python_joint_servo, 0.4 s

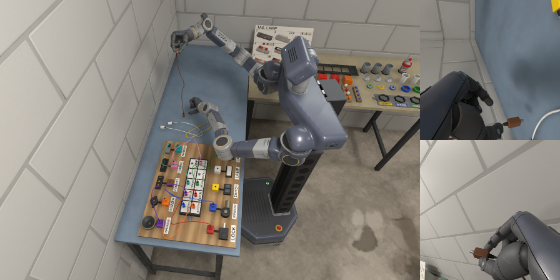R joints 71 85 -44 77 127 -61 24, 534 -307 562, 21 93 -30, 93 -10 35, 3, tips 16 33 124, 16 57 126, 7 45 63, -10 43 56, -22 42 51. L joints -27 71 -89 51 38 -26 -17, 492 -347 115, 71 -22 -67, 26 96 -4, 18, tips 15 -24 124, 15 -70 125, 6 -43 74, -10 -41 66, -21 -39 60. Torso joints 648. Base. Camera 477 805 1289, -5 -61 -79, -100 9 0
right.servo_j([1.231, 1.478, -0.776, 1.340, 2.215, -1.060, 0.424])
right.gripper.move(0.003)
right.move_thumb(0.016, 0.033, 0.124)
right.move_index(0.016, 0.057, 0.126)
right.move_middle(0.007, 0.045, 0.063)
right.move_ring(-0.010, 0.043, 0.056)
right.move_little(-0.022, 0.042, 0.051)
left.servo_j([-0.463, 1.246, -1.549, 0.892, 0.669, -0.449, -0.301])
left.gripper.move(0.018)
left.move_thumb(0.015, -0.024, 0.124)
left.move_index(0.015, -0.070, 0.125)
left.move_middle(0.006, -0.043, 0.074)
left.move_ring(-0.010, -0.041, 0.066)
left.move_little(-0.021, -0.039, 0.060)
torso.move(0.648)
base.move(0.000, 0.000, 0.000)

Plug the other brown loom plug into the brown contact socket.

right.servo_j([1.229, 1.481, -0.776, 1.339, 2.215, -1.059, 0.426])
right.gripper.move(0.001)
right.move_thumb(0.018, 0.047, 0.120)
right.move_index(0.018, 0.043, 0.120)
right.move_little(-0.021, 0.041, 0.052)
left.servo_j([-0.615, 1.208, -1.522, 0.595, 0.619, -0.388, -0.251])
left.move_middle(0.006, -0.043, 0.073)
left.move_little(-0.021, -0.039, 0.059)
torso.move(0.647)
